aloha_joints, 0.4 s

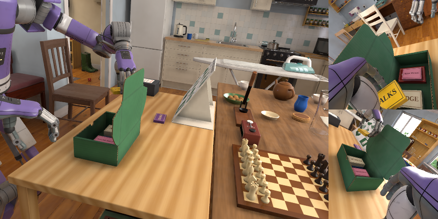R joints 138 81 -140 109 -42 21 114, 462 -284 913, 18 20 -96, 64 72 27, 52, tips 15 13 125, 21 80 125, 4 80 125, -13 81 122. L joints 79 37 -49 107 63 -75 4, 521 70 966, 0 0 -100, -65 76 0, 40, tips 15 -18 124, 21 -73 125, 4 -72 125, -13 -72 121. Torso joints 438. Base. Camera 879 -705 1230, -22 91 -36, 96 27 11
[1.381, 0.651, -0.862, 1.861, 1.101, -1.315, 0.076, 0.42, 0.015, -0.018, 0.124, 0.021, -0.073, 0.125, 0.004, -0.072, 0.125, -0.013, -0.072, 0.121, 2.416, 1.421, -2.449, 1.895, -0.727, 0.367, 1.993, 0.54, 0.015, 0.013, 0.125, 0.021, 0.080, 0.125, 0.004, 0.080, 0.125, -0.013, 0.081, 0.122, 0.438, 0.000, 0.000, 0.000]

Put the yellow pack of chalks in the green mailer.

[1.420, 0.358, -0.978, 1.551, 1.161, -1.233, -0.274, 0.26, 0.015, -0.035, 0.120, 0.020, -0.063, 0.123, 0.005, -0.065, 0.123, -0.013, -0.070, 0.121, 2.416, 1.421, -2.448, 1.895, -0.726, 0.367, 1.992, 0.54, 0.015, 0.013, 0.125, 0.021, 0.080, 0.125, 0.004, 0.079, 0.125, -0.013, 0.080, 0.122, 0.437, 0.000, 0.000, 0.000]
